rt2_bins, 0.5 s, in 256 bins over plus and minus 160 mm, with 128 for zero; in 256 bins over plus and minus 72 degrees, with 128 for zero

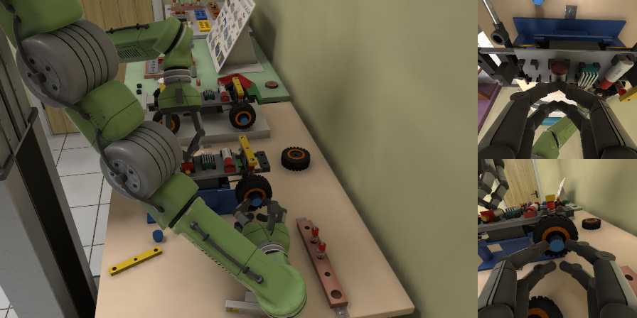R 425 -183 74, 4 98 -18, 99 -6 -13, 24, tips 18 -20 146, 18 20 147, -18 10 143, -18 -10 143. L 285 -80 173, 1 -57 -82, 100 1 0, 0, tips 18 8 147, 18 -4 144, -18 -5 147, -18 7 147. Base. Camera 281 -809 670, 14 80 -58, 99 -17 0

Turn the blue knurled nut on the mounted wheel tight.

0 140 128 135 104 25 158 205 128 127 129 128 128 128 128 131 129 128 124 129 128 128 128 128 128 128 255 128 128 128 128 128 128 128 128 128 128 128 128 128 128 128
